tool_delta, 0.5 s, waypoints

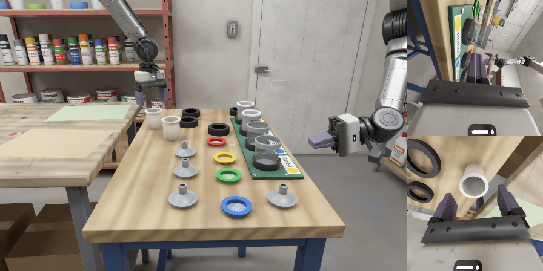R -189 241 948, 0 100 0, -77 0 -64, 82. L 289 278 640, -97 25 -3, -25 -97 -1, 0. Base. Camera 1210, 0 37 93, 100 0 0

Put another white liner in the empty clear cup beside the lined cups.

R502499524 L500500500500500500501 B500500500
